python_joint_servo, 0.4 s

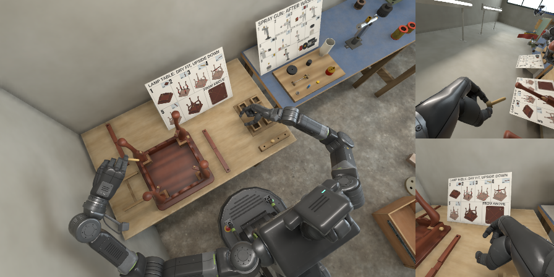R joints 41 45 -32 114 54 -54 59, 533 -121 135, 10 70 -71, 99 -3 11, 20, tips 15 22 124, 15 71 125, 6 43 74, -10 40 66, -21 39 60. L joints 69 70 -16 78 130 -69 -67, 522 417 443, 70 -41 -58, -15 71 -69, 4, tips 17 -34 124, 16 -60 126, 6 -45 63, -10 -43 56, -22 -42 51. Torso joints 215. Base. Camera 239 257 1181, 27 -16 -95, -50 -87 0
right.servo_j([0.719, 0.780, -0.553, 1.994, 0.951, -0.943, 1.033])
right.gripper.move(0.020)
right.move_thumb(0.015, 0.022, 0.124)
right.move_index(0.015, 0.071, 0.125)
right.move_middle(0.006, 0.043, 0.074)
right.move_ring(-0.010, 0.040, 0.066)
right.move_little(-0.021, 0.039, 0.060)
left.servo_j([1.202, 1.224, -0.276, 1.365, 2.264, -1.197, -1.173])
left.gripper.move(0.004)
left.move_thumb(0.017, -0.034, 0.124)
left.move_index(0.016, -0.060, 0.126)
left.move_middle(0.006, -0.045, 0.063)
left.move_ring(-0.010, -0.043, 0.056)
left.move_little(-0.022, -0.042, 0.051)
torso.move(0.215)
base.move(0.000, 0.000, 0.000)

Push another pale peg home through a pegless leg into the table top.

right.servo_j([0.717, 0.778, -0.555, 1.991, 0.950, -0.941, 1.030])
right.move_middle(0.007, 0.043, 0.074)
left.servo_j([0.870, 1.326, -0.257, 1.426, 2.293, -0.879, -1.143])
left.gripper.move(0.000)
left.move_thumb(0.018, -0.049, 0.119)
left.move_index(0.018, -0.043, 0.120)
left.move_ring(-0.011, -0.042, 0.056)
left.move_little(-0.021, -0.041, 0.051)
torso.move(0.216)
